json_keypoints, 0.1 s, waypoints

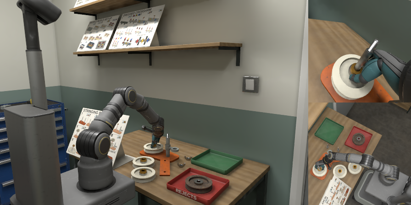R 596 196 52, -10 33 -94, 94 33 1, 22, tips 15 14 104, 13 60 105, 6 37 53. Base. Camera -411 -765 574, 71 68 -18, 68 -73 -2
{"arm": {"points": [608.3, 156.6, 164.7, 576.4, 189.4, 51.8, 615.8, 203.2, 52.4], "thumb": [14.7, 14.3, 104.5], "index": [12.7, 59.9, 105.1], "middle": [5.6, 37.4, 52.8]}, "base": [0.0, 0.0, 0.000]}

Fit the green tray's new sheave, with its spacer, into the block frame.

{"arm": {"points": [606.6, 156.2, 163.8, 579.7, 190.7, 50.8, 612.0, 201.7, 51.6], "thumb": [14.7, 13.3, 104.5], "index": [12.7, 58.9, 105.1], "middle": [5.6, 37.4, 53.0]}, "base": [-0.4, 0.0, 0.000]}
